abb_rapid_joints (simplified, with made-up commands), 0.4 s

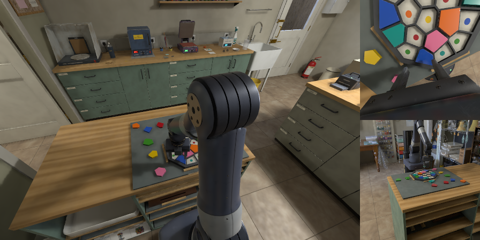R joints -3 25 109 -1 46 19, 410 20 921, 0 -1 -100, -26 -96 1, 62. Torso joints 499. Base. Camera 21 129 1532, 72 -22 -66, -29 -96 0
MoveAbsJ [-3.5,24.8,108.6,-0.7,46.3,19.2], v10, fine, tool0;
g_MoveTo 62.0;
Set_torso [499.1];
Set_base [0.0,0.0,0.0];

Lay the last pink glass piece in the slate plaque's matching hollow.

MoveAbsJ [-16.4,24.3,109.3,-0.2,46.0,10.7], v300, fine, tool0;
Set_base [0.2,0.2,0.0];
